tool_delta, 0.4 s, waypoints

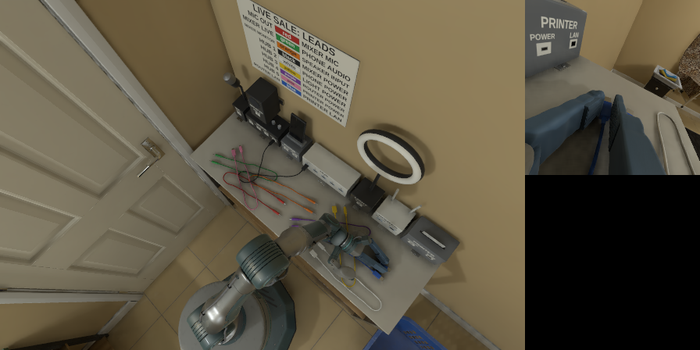R 265 1176 96, 77 34 -54, -53 -12 -84, 14. Base. Camera 2046, -13 92 37, 99 14 0

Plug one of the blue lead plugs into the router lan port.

R516496490514476490486 B500500500
